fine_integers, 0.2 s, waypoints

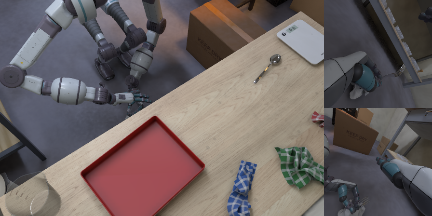R 552 -166 275, 1 19 -98, 46 87 18, 36, tips 74 127 92, 37 177 119, 7 190 126. L 513 -165 95, 44 -89 -10, -84 -45 29, 0, tips 22 -48 152, 31 -65 154, 6 -67 154. Base. Camera 1401 -523 1790, -41 29 -87, 58 82 0
55191,-16602,27536,-7321,-30054,-2958,3555,7374,12728,9203,3728,17662,11949,658,18986,12556,51325,-16547,9483,16996,-7376,12730,0,2181,-4838,15230,3096,-6486,15401,583,-6661,15363,0,0,0

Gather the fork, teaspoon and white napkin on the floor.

55429,-16238,27040,-7591,-30117,-3198,3538,7291,12759,9220,3721,17695,11903,673,18984,12561,51325,-16540,9483,16995,-7378,12733,0,2841,-7842,13926,2906,-4356,14323,672,-5779,14937,1,-2,-1
